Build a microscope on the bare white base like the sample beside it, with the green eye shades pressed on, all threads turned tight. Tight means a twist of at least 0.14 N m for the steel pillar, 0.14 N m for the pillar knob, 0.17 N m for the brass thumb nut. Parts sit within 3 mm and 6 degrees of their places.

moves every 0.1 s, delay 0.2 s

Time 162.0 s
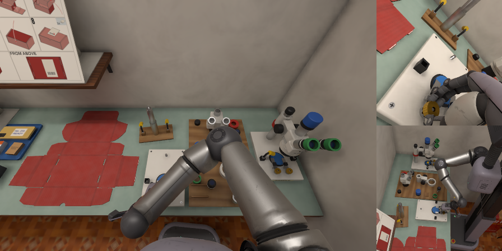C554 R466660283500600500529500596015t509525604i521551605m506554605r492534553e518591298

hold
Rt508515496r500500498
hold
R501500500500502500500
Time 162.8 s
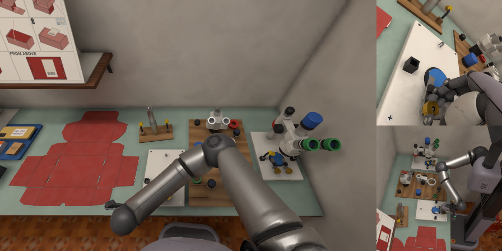C554 R466660283500600500557500582015t509525604i521551605m506554605r492535548e516597296

Rt510516495m499491496r500501499
R502500499500503500500
hold
hold
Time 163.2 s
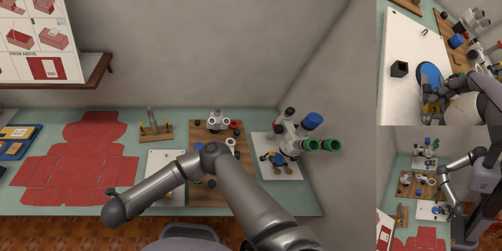C554 R466661283500600500572500569015t513525604i521550605m505554605r492536547e515599294

R501499498500477500500t502509498i499497499m500495498
R501498499500454500500t500501500i500499500m500499500e510474513
R501498499500437500500t500498500i500501500m500501500
R501497499500431500500t499497500i500503500m500503500
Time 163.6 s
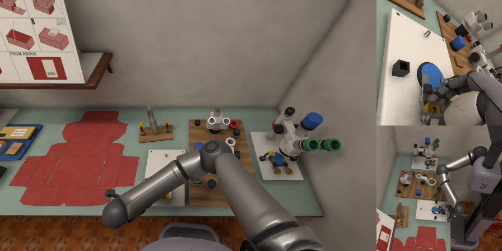C554 R466660283500600500557500582015t515525604i521551605m505554605r492536547e516596296

R501498499500430499500t498497500i500504500m500505500e523452515
R501498499500430499500t498496500i500507500r500499502
R501499499500430500500r500499504
R501499498500430500500t498506500i499496500m500495500r500498508
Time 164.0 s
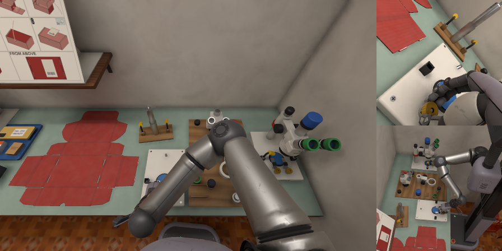C554 R466660284500600500480500598024t514520605i521555605m505559605r492536547e523580302

R501500498500430500500t499507500i499496500m500495500r500499507
R500500499500430500500i499495500m500495500e532469500
R501501500500430500500t500500499i500495500m500495500e529479499
R501501501500438500500t500505499i500499500m500498500e522488499
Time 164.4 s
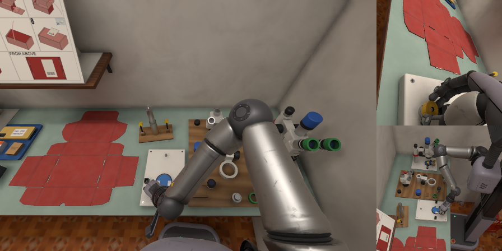C554 R466660283500600500414500552018t513523605i520554605m505555605r492534555e532566303

R500500501500476501500t500511497i499497499m500496498r500500498e526512501
R499500499499520501500t500517495i498493497m500495497
R499500499499552500500t499515496r500500497
R500500499500565500500t500516495e505562498
